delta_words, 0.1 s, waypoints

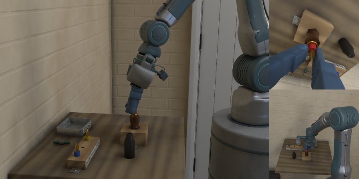R -10 339 1050, -28 96 -9, 4 -9 -100, 14. Camera 449, 0 25 97, 100 0 0

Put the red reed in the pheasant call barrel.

R down 3 tipaway 0 close 5
